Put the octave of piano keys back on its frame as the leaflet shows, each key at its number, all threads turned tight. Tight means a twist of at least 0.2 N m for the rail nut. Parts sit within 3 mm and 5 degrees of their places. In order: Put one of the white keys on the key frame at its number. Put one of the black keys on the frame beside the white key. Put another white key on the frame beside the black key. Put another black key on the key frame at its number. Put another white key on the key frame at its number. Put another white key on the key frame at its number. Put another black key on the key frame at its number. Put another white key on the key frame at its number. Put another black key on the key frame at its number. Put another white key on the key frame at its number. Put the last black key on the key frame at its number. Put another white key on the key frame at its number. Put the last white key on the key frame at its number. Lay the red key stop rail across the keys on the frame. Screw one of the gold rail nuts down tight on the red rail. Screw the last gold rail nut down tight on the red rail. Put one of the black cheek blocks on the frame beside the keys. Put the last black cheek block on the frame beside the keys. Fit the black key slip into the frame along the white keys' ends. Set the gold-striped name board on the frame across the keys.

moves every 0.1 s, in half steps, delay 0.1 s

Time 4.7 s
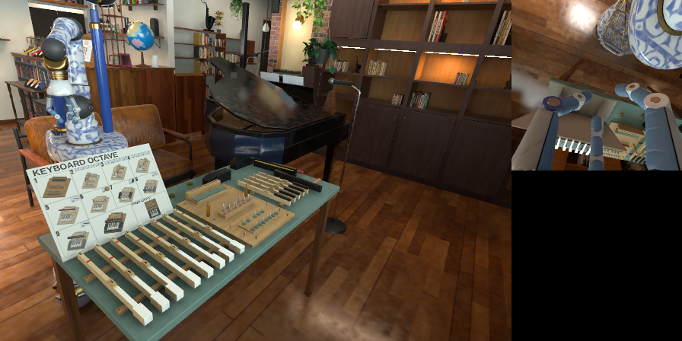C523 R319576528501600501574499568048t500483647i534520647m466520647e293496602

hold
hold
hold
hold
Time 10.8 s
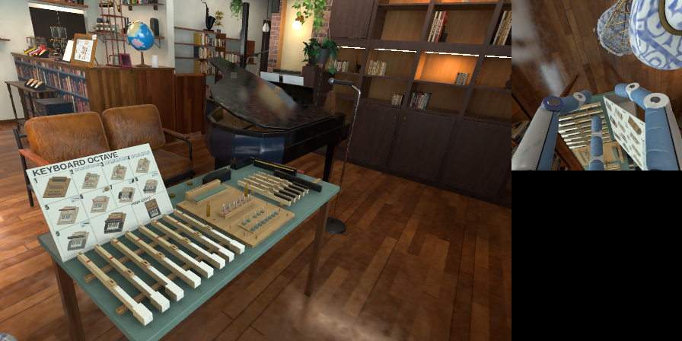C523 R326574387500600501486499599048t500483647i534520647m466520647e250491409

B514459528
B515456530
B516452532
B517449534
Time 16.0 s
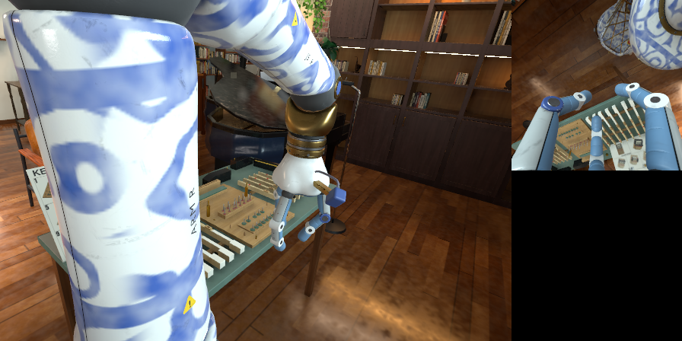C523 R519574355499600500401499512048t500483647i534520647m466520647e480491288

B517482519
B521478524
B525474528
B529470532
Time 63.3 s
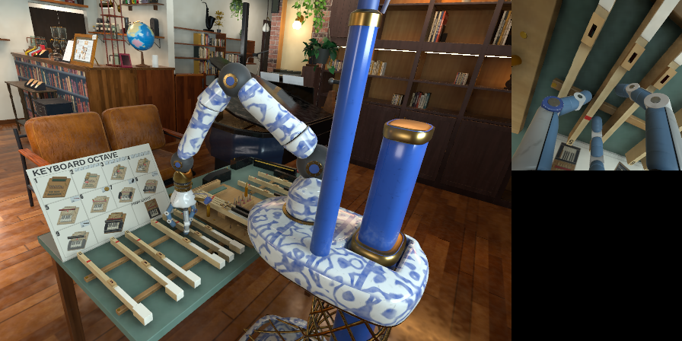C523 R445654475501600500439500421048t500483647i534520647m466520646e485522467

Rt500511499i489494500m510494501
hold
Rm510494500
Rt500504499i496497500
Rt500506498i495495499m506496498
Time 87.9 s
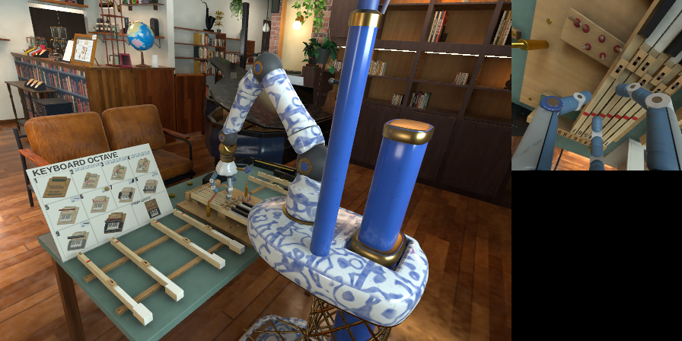C523 R477643528499600506438504421049t500483646i535520646m466520647e509514492

R466458451
R449468427
R440480412498500500500
R435490407
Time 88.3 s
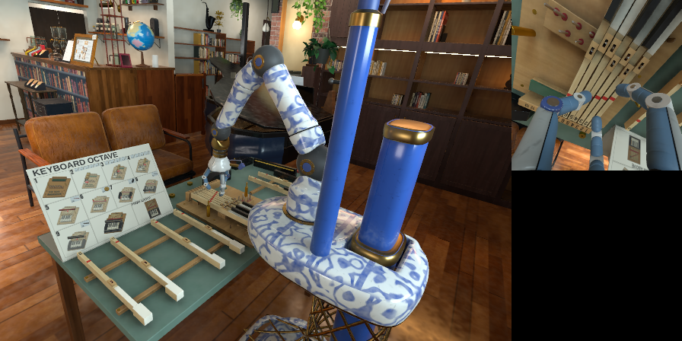C523 R469636516498600506438504421049t500483646i535520646m465520647e508509483

R435494407
R435496405496500500500
R435498405
R435500405
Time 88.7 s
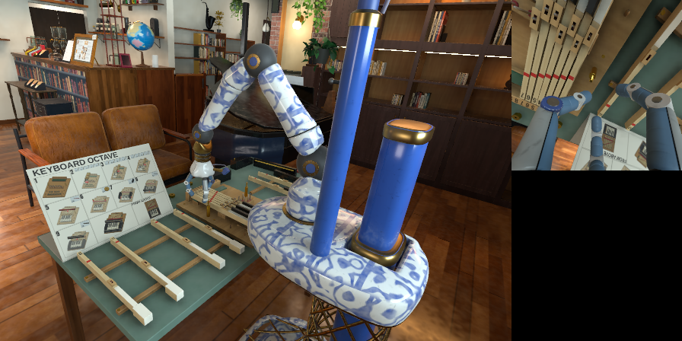C523 R455634497499600505438503421049t500483646i535520646m465520647e502508473

R435500405498500500500
R435500405
R435500407498500500500
R435500407
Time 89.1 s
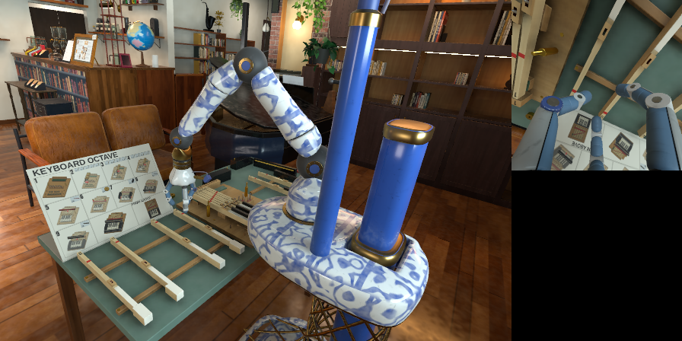C523 R441634477500600504438503421049t500483646i535520646m465520647e495511463

R437500406498500500500e467524454
R437502406496500501500e468528452
R435504407e467532456
R435510407
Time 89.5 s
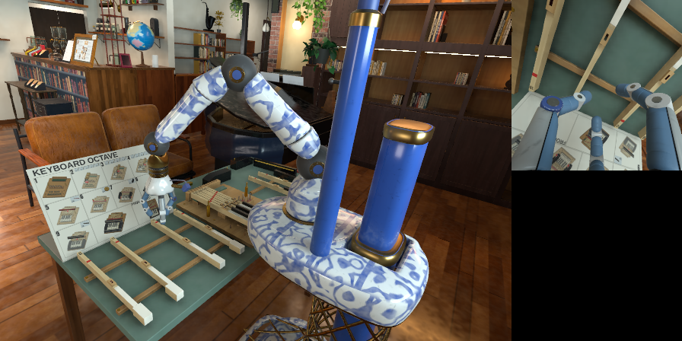C523 R428635457500600502438502421049t500483646i535520646m465520647e488516453

R437516408498498500500
R439524410
R438528412498500502500
R439530410
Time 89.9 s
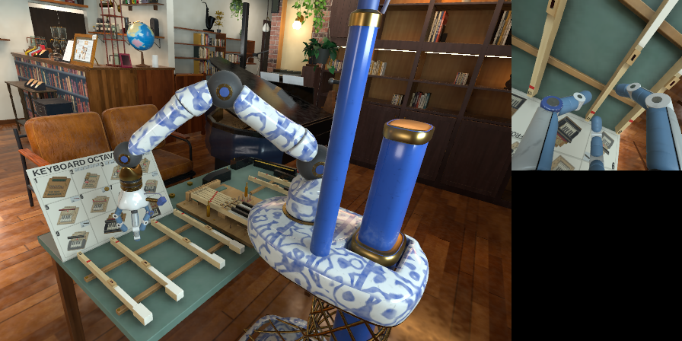C523 R414639438501600501439502421049t500483646i535520646m465520647e480527444

R440530412498500502500
R444528417
R451526427498500502500
R464518447
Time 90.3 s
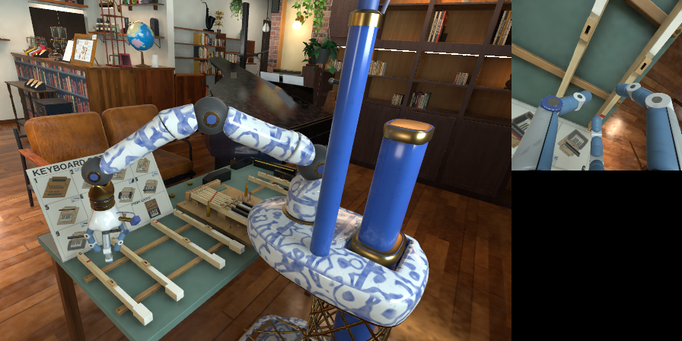C523 R402644420502600501439502421049t500483646i535520646m465520647e472543435

R476512467498500502500
R488506486
hold
hold
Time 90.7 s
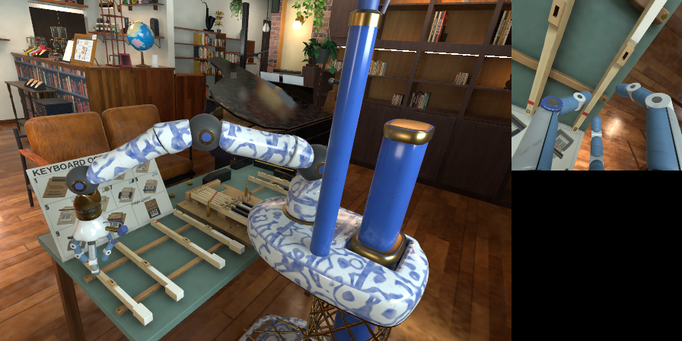C523 R397647413501600500439501421049t500483646i535520646m465520647e469553431

hold
R500498500
R500500500
R500506500
R500514500
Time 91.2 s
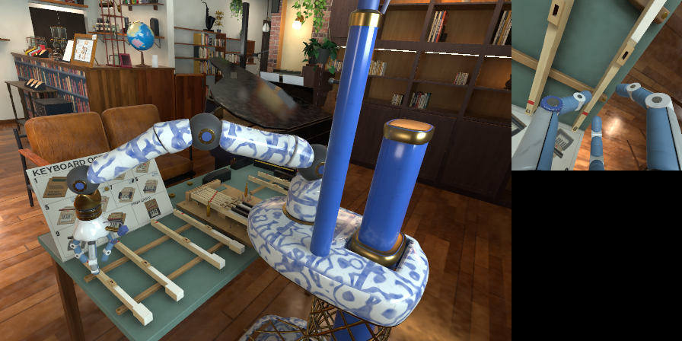C523 R397647413501600500439500421049t500483646i535520646m465520647e469553431

R500524500
R500530500
R500528500
R500518500
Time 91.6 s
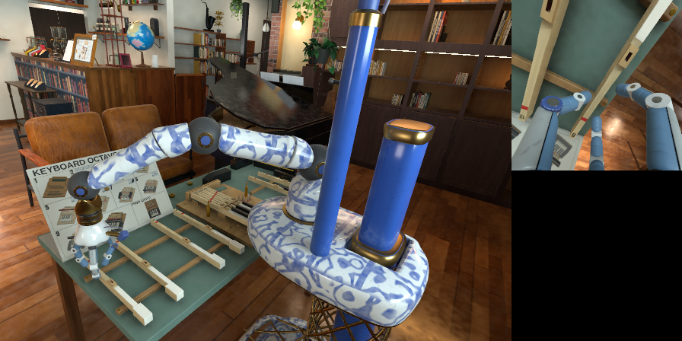C523 R397652413501600500439500421049t500483646i535520646m465520647e468556431

R500510500
hold
hold
hold
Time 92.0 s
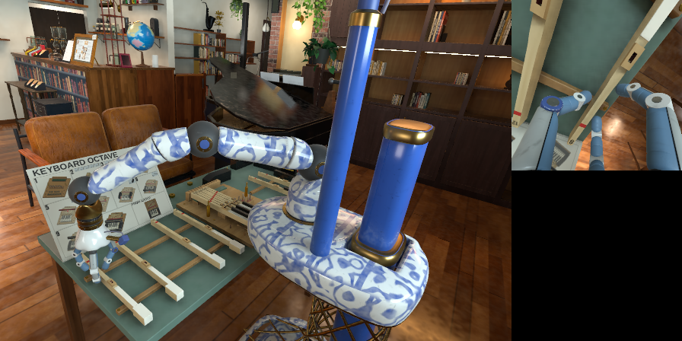C523 R397654413501600500439500421049t500483646i535520646m465520647e468558431

hold
Rt500508501i492495501m508495500
Rt500511500i490494501m511494500
Rt500510499i490494500m510494500
hold
Rt500505498i495497499m506496499
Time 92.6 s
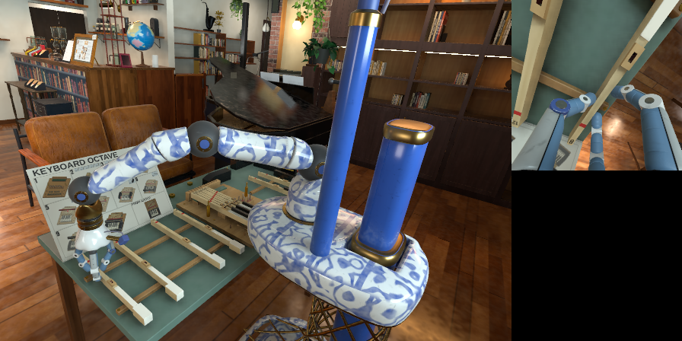C523 R397654413501600500439500421031t500491647i526515647m474515647e468558431

Rt500508496i494495499m508494498
Rt500510495i493494498m509493497
Rt500512494i493493498m508492497
Rt500513492i494492497m505491496
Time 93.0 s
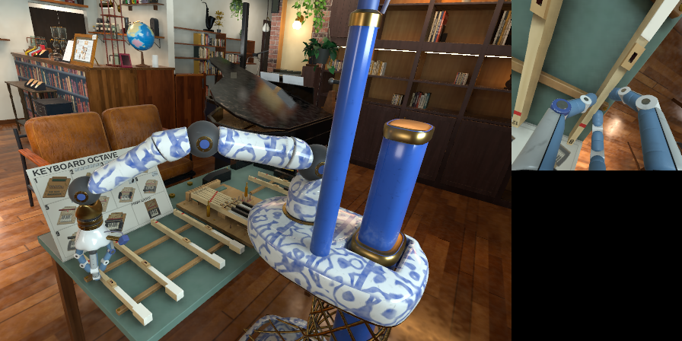C523 R397654413501600500439500421024t500492647i522514647m479515647e468558431

Rt500514492i496491497m502490496
hold
hold
R500486500
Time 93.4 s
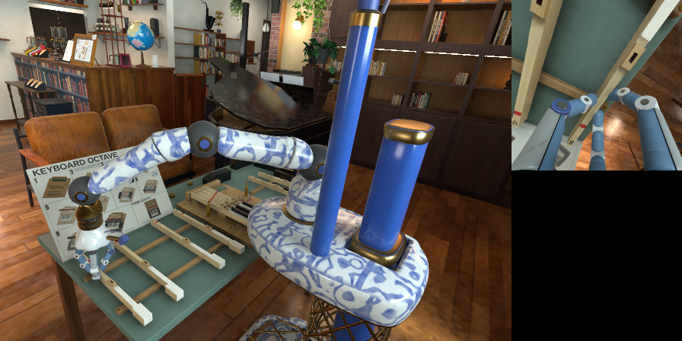C523 R397654413501600500439500421022t500493646i521514646m479514646e468558431

R503470504
R512450516
R524438533
R539440557
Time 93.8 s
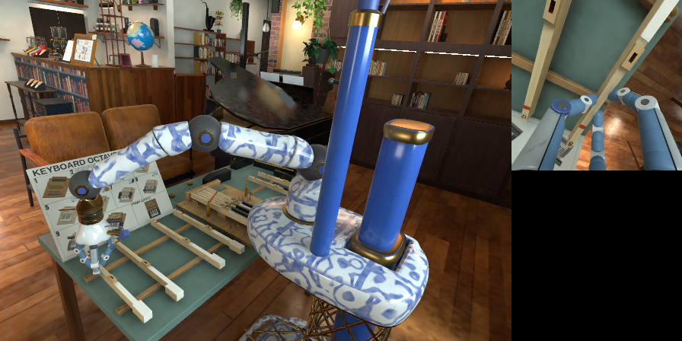C523 R398649415501600500439500421022t500493646i521514646m479514645e469552432

R551452577
R558458586e537414541
R562462588e541422541
R562466588e541432543
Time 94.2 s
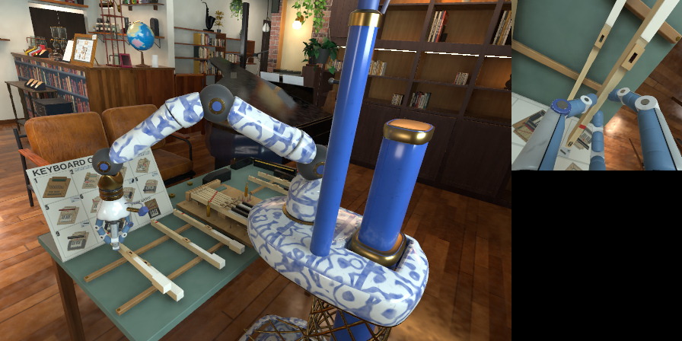C523 R408638429500600499439499421022t500493646i521514646m479514645e476533440

R561474590500498498500e541442545
R563482592e539450545
R565490593500500498500
R563494592
